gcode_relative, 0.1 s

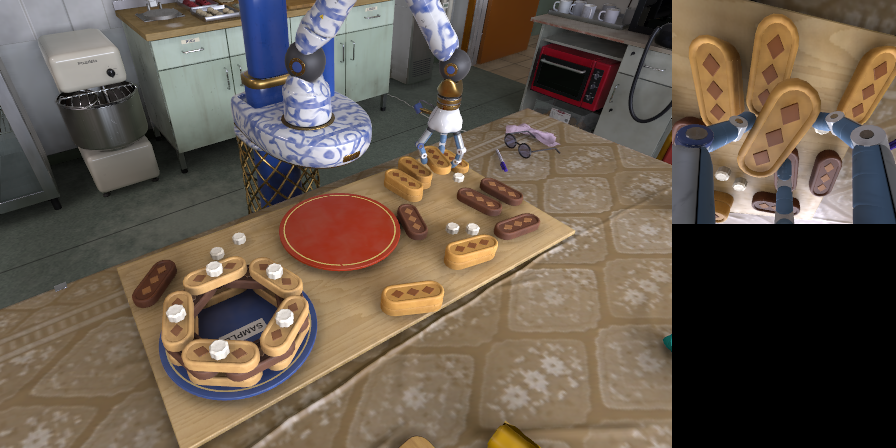R 405 205 102, -1 0 -100, 38 93 0, 67, tips 0 -43 147, 36 21 146, -35 21 146. Base. Camera 1100 -638 706, -64 45 -62, 58 81 -1

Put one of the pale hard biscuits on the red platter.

G91 G1 X8.2 Y-20.5 Z-0.3 A0.0 B-0.2 C-2.5 S52.7
